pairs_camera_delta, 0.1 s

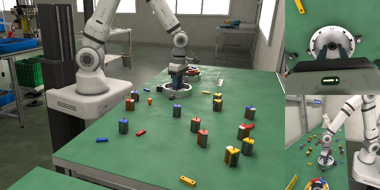R 161 -32 1131, -1 94 35, -55 29 -79, 38. Base. Camera 389, 1 -94 -35

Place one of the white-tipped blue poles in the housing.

position x=+3 y=-28 z=-14 | base forward=+0 left=+0 turn_left=+0.0
